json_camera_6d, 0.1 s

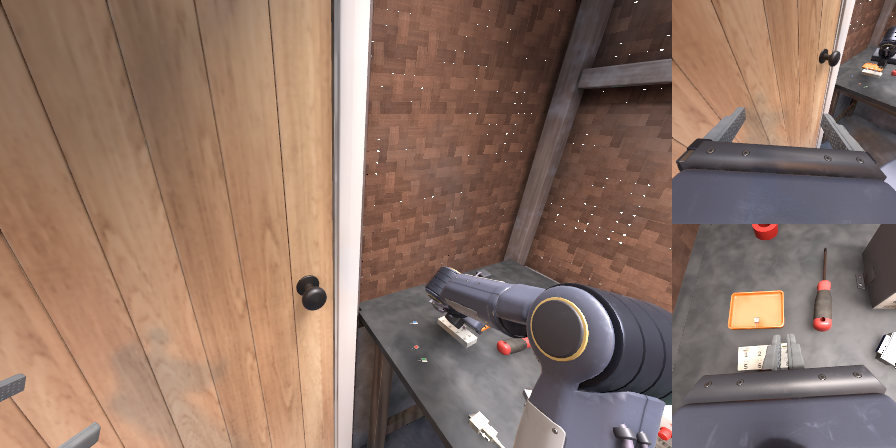R 369 266 690, 57 58 58, 47 35 -81, 9. L -316 204 277, 25 -6 97, 93 31 -22, 110. Base. Camera 1379, 0 -92 -40
{"right": {"position": [0.369, 0.266, 0.690], "rotation": [0.672, -0.737, 0.066, 0.467, 0.353, -0.811], "gripper": 0.009}, "left": {"position": [-0.316, 0.204, 0.277], "rotation": [0.285, -0.950, -0.128, 0.926, 0.308, -0.218], "gripper": 0.110}, "base": [0.000, 0.000, 0.000]}

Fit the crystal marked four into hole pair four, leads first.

{"right": {"position": [0.371, 0.275, 0.692], "rotation": [0.672, -0.738, 0.066, 0.467, 0.353, -0.811], "gripper": 0.000}, "left": {"position": [-0.316, 0.204, 0.277], "rotation": [0.285, -0.950, -0.128, 0.926, 0.307, -0.218], "gripper": 0.110}, "base": [0.000, 0.000, 0.000]}
